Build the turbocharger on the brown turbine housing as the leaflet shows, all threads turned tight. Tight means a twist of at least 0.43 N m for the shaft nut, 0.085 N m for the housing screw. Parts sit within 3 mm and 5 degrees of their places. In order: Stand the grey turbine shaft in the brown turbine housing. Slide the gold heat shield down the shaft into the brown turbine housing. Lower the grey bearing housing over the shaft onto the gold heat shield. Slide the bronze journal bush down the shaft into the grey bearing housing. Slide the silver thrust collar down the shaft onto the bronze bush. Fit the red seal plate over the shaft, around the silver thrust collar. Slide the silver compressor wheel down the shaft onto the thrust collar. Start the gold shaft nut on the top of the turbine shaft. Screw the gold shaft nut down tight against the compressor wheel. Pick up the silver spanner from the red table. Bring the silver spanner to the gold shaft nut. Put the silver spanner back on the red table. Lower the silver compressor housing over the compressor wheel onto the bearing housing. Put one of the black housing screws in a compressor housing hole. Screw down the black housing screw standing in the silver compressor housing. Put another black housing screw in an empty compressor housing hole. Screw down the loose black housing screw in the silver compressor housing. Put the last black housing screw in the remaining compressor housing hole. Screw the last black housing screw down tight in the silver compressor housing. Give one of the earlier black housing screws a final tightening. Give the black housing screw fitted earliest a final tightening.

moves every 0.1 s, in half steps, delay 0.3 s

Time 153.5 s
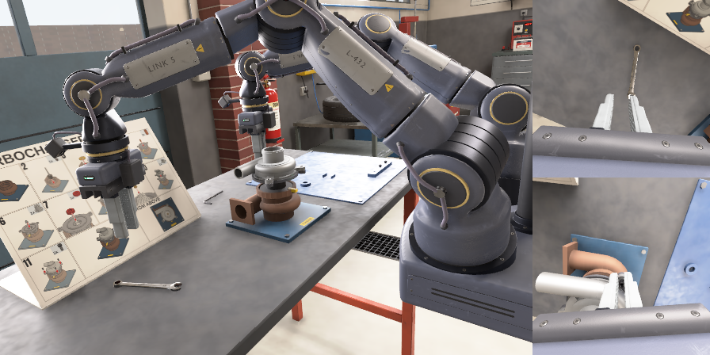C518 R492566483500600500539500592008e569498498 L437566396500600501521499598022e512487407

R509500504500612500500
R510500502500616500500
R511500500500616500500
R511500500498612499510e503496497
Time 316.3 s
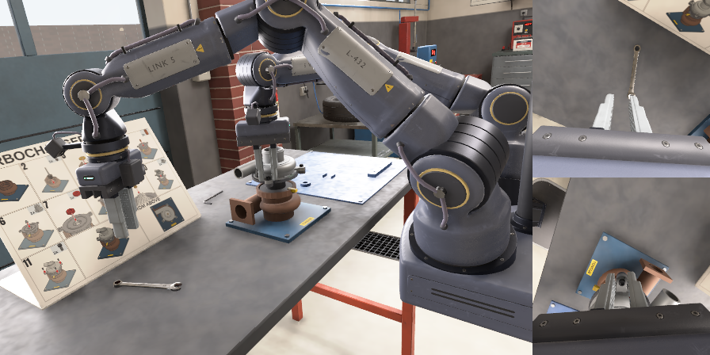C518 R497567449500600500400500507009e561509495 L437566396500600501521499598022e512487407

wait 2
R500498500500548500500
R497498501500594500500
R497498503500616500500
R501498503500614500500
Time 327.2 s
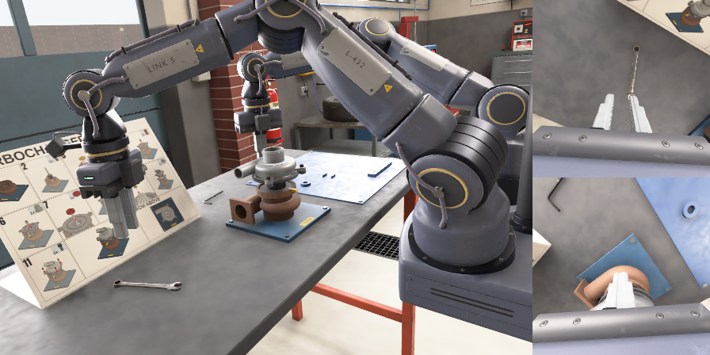C518 R493566485499600501599501517000e570499502 L437566396500600501521499598022e512487407

R501498498498442499500
R499498502500426500500
R499498502500428500486
R500500500500454500500
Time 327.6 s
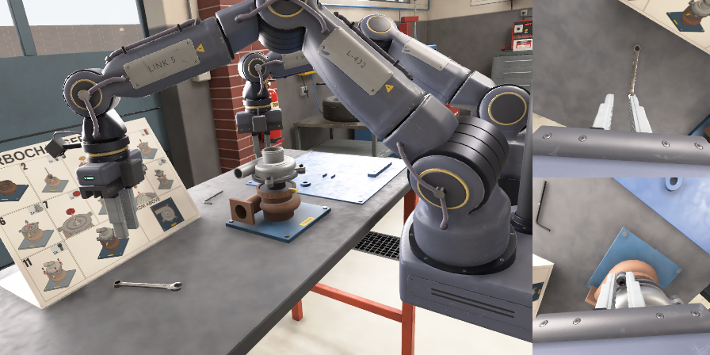C518 R494567483500600500599500512014e570500502 L437566396500600501521499598022e512487407

R502500501500490500500
R504498500500530500500
R506498500500558500500
R508498501500574500500
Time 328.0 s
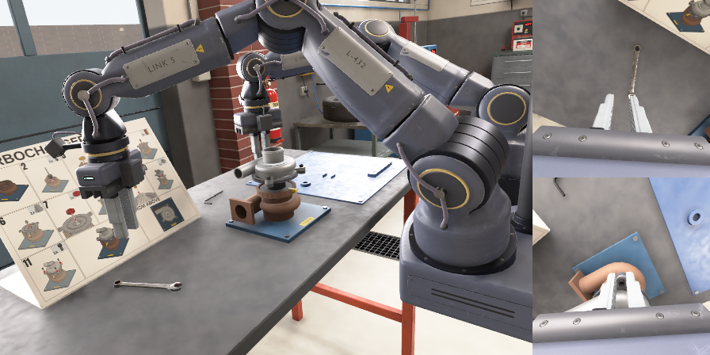C518 R493567483500600500587500550014e569501502 L437566396500600501521499598022e512487407

R508498501500572500500
R506498500500548500500
R503498499500520500500
hold
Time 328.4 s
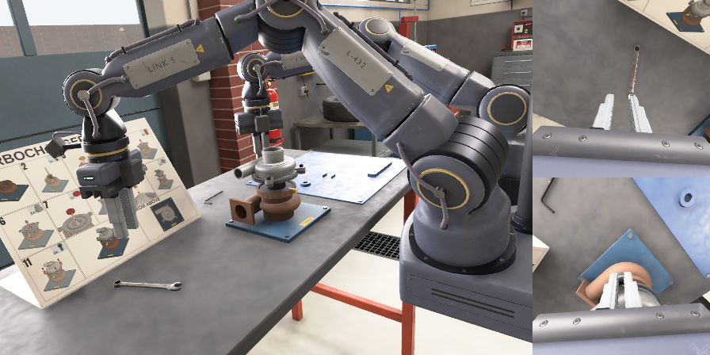C518 R494567484500600500599500512008e570499501 L437566396500600501521499598022e512487407

hold
R502498501499502502511
hold
hold
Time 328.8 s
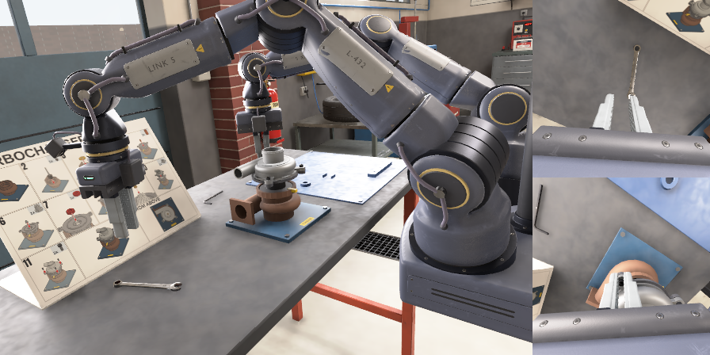C518 R494567484501600500600499498007e570499501 L437566396500600501521499598022e512487407

hold
hold
R503500499500500500500
hold
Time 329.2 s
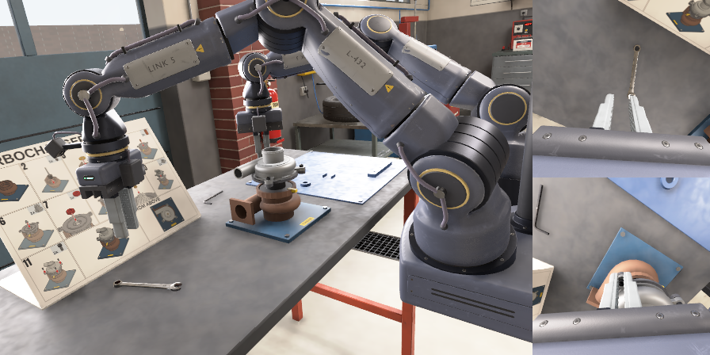C518 R494566484500600500600500498018e570499501 L437566396500600501521499598022e512487407

hold
R504498502
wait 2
R502474501
R503446499
R503418499
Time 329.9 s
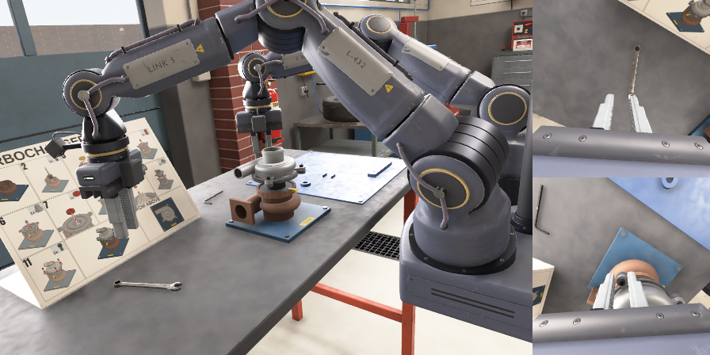C518 R494567484500600500600500498018e570499501 L437566396500600501521499598022e512487407

R507406499500500500540
R522402494500500500540
R542410487500500500540
R568432478500500500540
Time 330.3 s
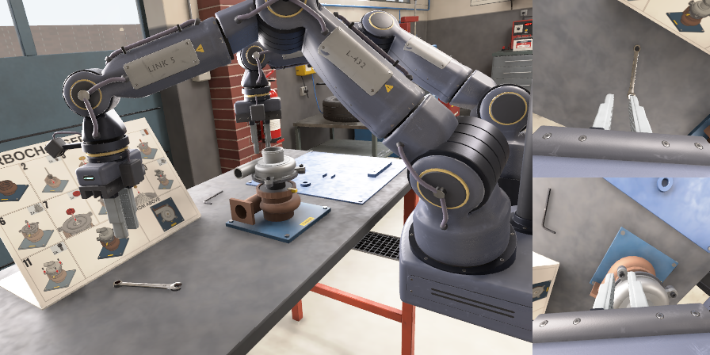C518 R494555484500600500600500497018e572495498 L437566396500600501521499598022e512487407

R586456471500500500537
R596470467
R596474467
R595476464
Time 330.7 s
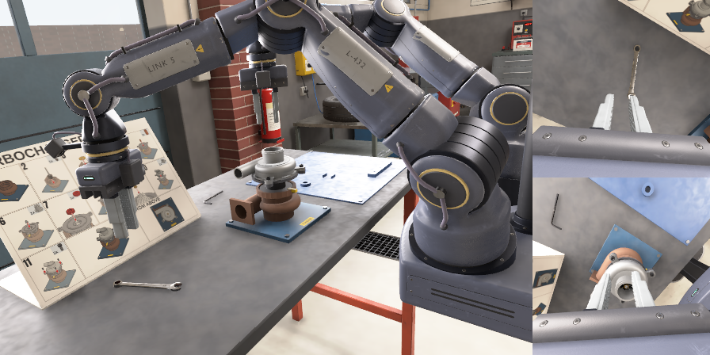C518 R503539480500600500600500498044e582485499 L437566396500600501521499598022e512487407

R589478468
R576480473
R557484483
R530492491
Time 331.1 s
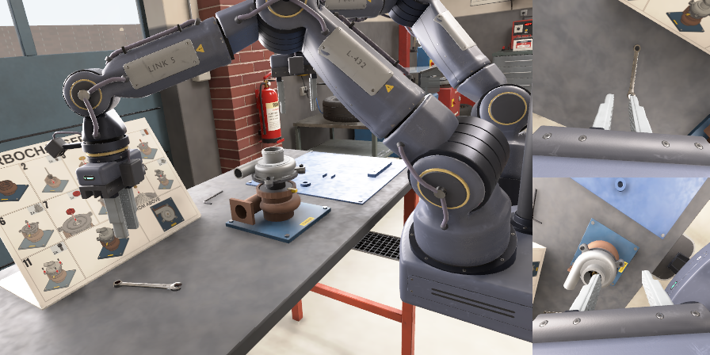C518 R522534473499600500600501497060e598476500 L437566396500600501521499598022e512487407

hold
hold
hold
hold
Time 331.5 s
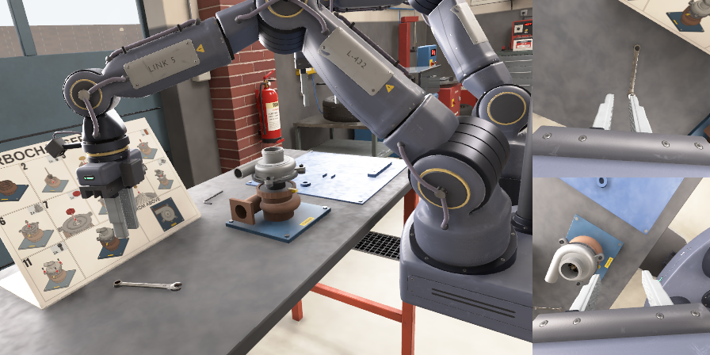C518 R532532470500600500600500497060e605473500 L437566396500600501521499598022e512487407

hold
hold
hold
hold
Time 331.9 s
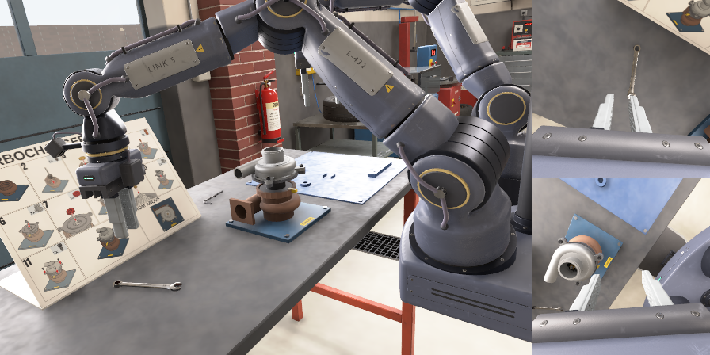C518 R532532470500600500600500497060e604473500 L437566396500600501521499598022e512487407

hold
hold
hold
hold
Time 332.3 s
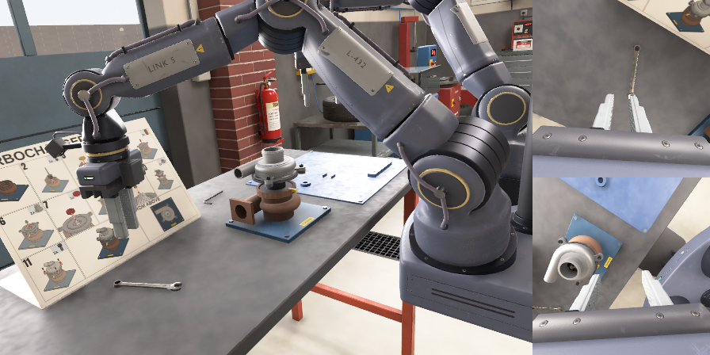C518 R532532470500600500600500497060e604473500 L437566396500600501521499598022e512487407

hold
hold
hold
hold
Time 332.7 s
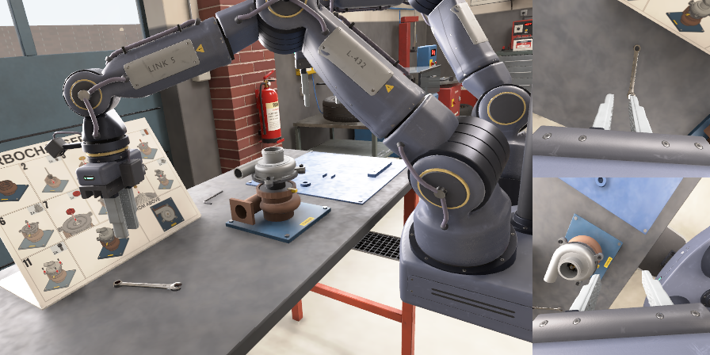C518 R532532470500600500600500497060e604473500 L437566396500600501521499598022e512487407

done
